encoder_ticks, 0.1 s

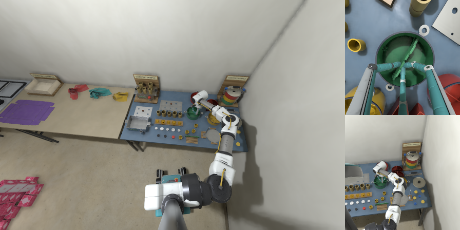R joints 87 34 -108 65 98 -67 40, 707 -303 34, 2 5 -100, 98 -18 1, 3, tips 0 -11 199, 5 4 199, -5 4 199. Torso joints 394. Base. Head -4 59. Camera 61 -13 1103, 51 -3 -86, -7 -100 0
3038,2440,814,2785,3160,1281,2498,3,0,-11,199,5,4,199,-5,4,199,394,0,0,2048,2002,2719

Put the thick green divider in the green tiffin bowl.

3038,2440,815,2785,3160,1281,2497,4,0,-11,199,5,3,199,-5,3,199,394,0,0,2048,2002,2719
